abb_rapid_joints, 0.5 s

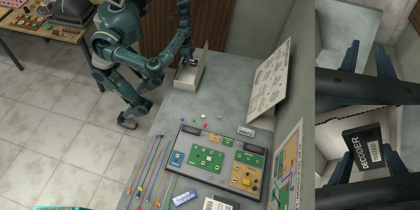R joints 89 16 -88 97 77 -91 81, 462 -6 821, 20 -1 -98, 1 100 -1, 54. L joints 100 57 -92 127 86 -87 69, 398 200 857, 21 -1 -98, 2 100 0, 30. Torso joints 245. Base. Camera 705 -1056 1876, -25 52 -81, 94 33 -7
T_ROB_R: MoveAbsJ [88.7,16.3,-87.6,97.4,77.4,-91.1,81.5], vmax, fine, tool0;
T_ROB_R: g_MoveTo 54.2;
T_ROB_L: MoveAbsJ [99.7,56.6,-92.3,127.1,86.3,-86.9,69.4], vmax, fine, tool0;
T_ROB_L: g_MoveTo 29.8;
Set_torso [244.7];
Set_base [0.0,0.0,0.0];

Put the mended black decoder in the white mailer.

T_ROB_R: MoveAbsJ [86.5,15.7,-88.9,95.9,74.8,-88.9,80.8], vmax, fine, tool0;
T_ROB_R: g_MoveTo 44.2;
T_ROB_L: MoveAbsJ [99.6,56.6,-92.4,127.0,86.3,-86.9,69.3], vmax, fine, tool0;
Set_base [0.0,-0.2,0.0];
